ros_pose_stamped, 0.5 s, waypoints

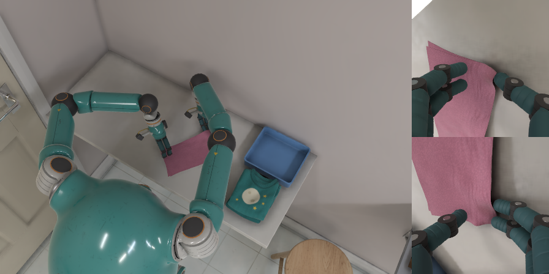R 577 -58 826, -21 -27 -94, 58 74 -34, 30, tips 0 -25 146, 12 24 147, -12 21 146. L 418 70 828, -21 -28 -94, 57 75 -35, 32, tips 0 25 145, 12 -24 146, -12 -24 147. Base. Camera -254 -399 2280, 47 20 -86, 40 -92 1
right_pose: {position: {x: 0.5771, y: -0.0581, z: 0.8261}, orientation: {x: -0.322, y: -0.930, z: 0.166, w: 0.055}}
right_gripper: {position: 0.0300}
right_thumb: {thumb_x: 0.0000, thumb_y: -0.0249, thumb_z: 0.1457}
right_index: {index_x: 0.0115, index_y: 0.0236, index_z: 0.1468}
right_middle: {middle_x: -0.0115, middle_y: 0.0207, middle_z: 0.1464}
left_pose: {position: {x: 0.4176, y: 0.0697, z: 0.8275}, orientation: {x: -0.313, y: -0.933, z: 0.170, w: 0.054}}
left_gripper: {position: 0.0319}
left_thumb: {thumb_x: 0.0000, thumb_y: 0.0254, thumb_z: 0.1453}
left_index: {index_x: 0.0115, index_y: -0.0236, index_z: 0.1465}
left_middle: {middle_x: -0.0115, middle_y: -0.0236, middle_z: 0.1466}
base: {forward: 0.0000, left: 0.0000, turn_left: 0.000}

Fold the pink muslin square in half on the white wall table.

right_pose: {position: {x: 0.5790, y: -0.0556, z: 0.8275}, orientation: {x: -0.325, y: -0.930, z: 0.161, w: 0.055}}
right_gripper: {position: 0.0343}
right_thumb: {thumb_x: 0.0000, thumb_y: -0.0267, thumb_z: 0.1455}
right_index: {index_x: 0.0115, index_y: 0.0257, index_z: 0.1466}
right_middle: {middle_x: -0.0115, middle_y: 0.0250, middle_z: 0.1469}
left_pose: {position: {x: 0.4187, y: 0.0716, z: 0.8291}, orientation: {x: -0.313, y: -0.934, z: 0.162, w: 0.052}}
left_gripper: {position: 0.0342}
left_thumb: {thumb_x: 0.0000, thumb_y: 0.0263, thumb_z: 0.1452}
left_index: {index_x: 0.0115, index_y: -0.0249, index_z: 0.1466}
left_middle: {middle_x: -0.0115, middle_y: -0.0250, middle_z: 0.1464}
base: {forward: 0.0001, left: 0.0003, turn_left: 0.000}
